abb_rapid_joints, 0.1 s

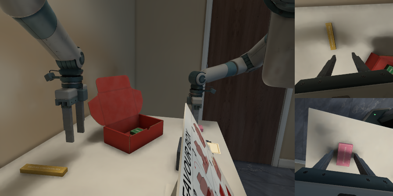R joints 50 56 -81 117 59 -78 32, 457 -300 19, 0 0 -100, -51 86 0, 85. L joints 96 39 -124 93 93 -60 85, 631 280 118, 0 0 -100, 54 -84 0, 66. Torso joints 814. Base. Camera 62 590 393, 61 -76 -23, -77 -63 2
T_ROB_R: MoveAbsJ [50.2,56.1,-81.1,117.1,59.2,-78.4,31.5], vmax, fine, tool0;
T_ROB_R: g_MoveTo 84.8;
T_ROB_L: MoveAbsJ [95.9,39.1,-123.9,93.2,93.1,-59.6,84.9], vmax, fine, tool0;
T_ROB_L: g_MoveTo 66.4;
Set_torso [814.0];
Set_base [0.0,0.0,0.0];

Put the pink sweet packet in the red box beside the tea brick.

T_ROB_R: MoveAbsJ [49.8,55.9,-81.3,116.7,58.6,-77.9,31.5], vmax, fine, tool0;
Set_base [0.0,-0.1,0.0];
